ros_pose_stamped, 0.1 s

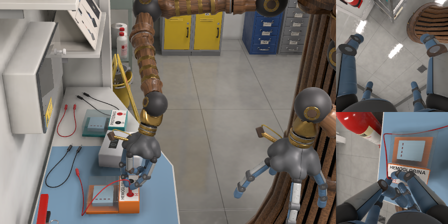R 674 51 100, 36 26 -90, -73 -52 -44, 0, tips 0 34 121, 11 -2 178, 0 40 179, -10 -2 178. L 372 456 317, 9 -5 -99, -31 -95 2, 195, tips 0 110 179, 110 0 179, 0 -110 179, -110 0 179. Base. Camera 948 1250 1127, -27 -81 -52, -96 29 3
right_pose: {position: {x: 0.6737, y: 0.0513, z: 0.1003}, orientation: {x: -0.867, y: 0.444, z: -0.102, w: 0.202}}
right_gripper: {position: 0.0000}
right_thumb: {thumb_x: 0.0000, thumb_y: 0.0343, thumb_z: 0.1208}
right_index: {index_x: 0.0107, index_y: -0.0019, index_z: 0.1779}
right_middle: {middle_x: 0.0000, middle_y: 0.0403, middle_z: 0.1786}
right_ring: {ring_x: -0.0099, ring_y: -0.0018, ring_z: 0.1777}
left_pose: {position: {x: 0.3716, y: 0.4557, z: 0.3172}, orientation: {x: 0.986, y: -0.157, z: 0.047, w: 0.019}}
left_gripper: {position: 0.1954}
left_thumb: {thumb_x: 0.0000, thumb_y: 0.1098, thumb_z: 0.1788}
left_index: {index_x: 0.1099, index_y: 0.0000, index_z: 0.1788}
left_middle: {middle_x: 0.0000, middle_y: -0.1098, middle_z: 0.1788}
left_ring: {ring_x: -0.1098, ring_y: 0.0000, ring_z: 0.1788}
base: {forward: 0.0000, left: 0.0000, turn_left: 0.000}

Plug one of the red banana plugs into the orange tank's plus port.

right_pose: {position: {x: 0.6722, y: 0.0502, z: 0.0921}, orientation: {x: -0.873, y: 0.448, z: -0.084, w: 0.171}}
right_thumb: {thumb_x: 0.0000, thumb_y: 0.0344, thumb_z: 0.1207}
right_index: {index_x: -0.0023, index_y: 0.0010, index_z: 0.1703}
right_middle: {middle_x: 0.0000, middle_y: 0.0404, middle_z: 0.1786}
right_ring: {ring_x: 0.0029, ring_y: 0.0000, ring_z: 0.1702}
left_pose: {position: {x: 0.3719, y: 0.4555, z: 0.3173}, orientation: {x: 0.986, y: -0.157, z: 0.047, w: 0.019}}
base: {forward: 0.0000, left: 0.0001, turn_left: 0.000}
